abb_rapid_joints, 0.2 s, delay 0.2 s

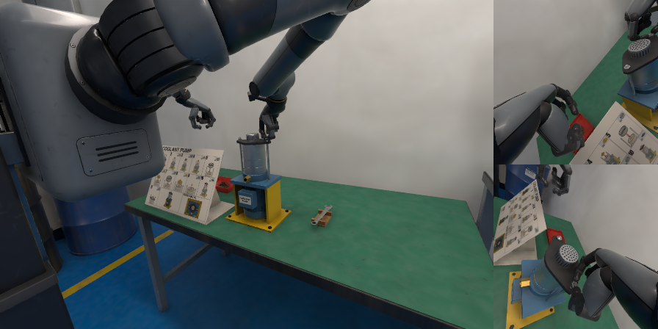R joints 102 64 -105 114 86 -32 26, 582 -48 312, 0 -1 -100, 66 75 -1, 1, tips 17 33 107, 25 57 109, 6 44 67, -13 41 59. L joints 27 77 -20 127 64 -70 37, 552 254 351, 1 0 -100, -97 26 -1, 6, tips 18 -31 108, 25 -62 109, 6 -43 74, -13 -40 67. Torso joints 681. Base. Camera -94 -499 456, 74 61 -27, 62 -78 -8
T_ROB_R: MoveAbsJ [102.5,63.8,-104.5,113.9,86.2,-31.9,26.5], vmax, fine, tool0;
T_ROB_R: g_MoveTo 0.7;
T_ROB_R: Set_thumb [16.9,33.1,106.9];
T_ROB_R: Set_index [24.9,57.1,108.6];
T_ROB_R: Set_middle [5.6,43.5,66.6];
T_ROB_R: Set_ring [-13.3,40.8,58.9];
T_ROB_L: MoveAbsJ [27.2,77.3,-20.1,127.4,64.1,-70.3,36.7], vmax, fine, tool0;
T_ROB_L: g_MoveTo 5.6;
T_ROB_L: Set_thumb [17.6,-30.7,107.9];
T_ROB_L: Set_index [25.3,-62.2,108.6];
T_ROB_L: Set_middle [5.6,-43.4,74.3];
T_ROB_L: Set_ring [-13.1,-40.2,66.6];
Set_torso [680.9];
Set_base [0.0,0.0,0.0];

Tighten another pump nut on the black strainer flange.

T_ROB_R: MoveAbsJ [101.3,61.0,-104.3,119.8,57.3,-52.7,83.8], vmax, fine, tool0;
T_ROB_R: g_MoveTo 0.0;
T_ROB_R: Set_thumb [17.9,39.0,104.8];
T_ROB_R: Set_index [24.9,51.1,105.5];
T_ROB_R: Set_middle [5.6,44.5,63.6];
T_ROB_R: Set_ring [-13.4,42.6,56.6];
T_ROB_L: MoveAbsJ [27.2,77.3,-20.1,127.3,64.2,-70.3,36.6], vmax, fine, tool0;
T_ROB_L: Set_thumb [17.6,-30.2,108.0];
T_ROB_L: Set_index [25.3,-62.3,108.6];
T_ROB_L: Set_middle [5.6,-43.4,74.5];
T_ROB_L: Set_ring [-13.2,-40.2,66.7];
